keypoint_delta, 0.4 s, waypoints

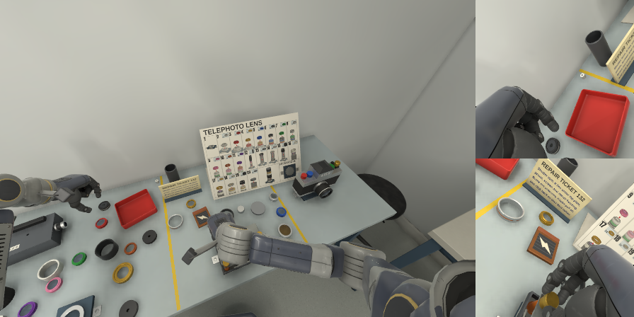R -64 630 260, 0 100 0, -39 0 92, 9, tips 13 35 123, 25 59 125, 2 58 124, -10 43 55, -22 42 51. L -444 510 321, 0 100 0, -6 0 -100, 21, tips 15 -22 125, 15 -72 126, 6 -44 74, -10 -40 66, -21 -39 60. Base. Camera 702, 0 71 71, 100 0 0

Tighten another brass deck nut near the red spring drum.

R499500501499499507507499492t509535482i496482492m503485492r500500500l501499500 L500500500500500496501500505t500500500i500500500m500500500r500500500l500500500
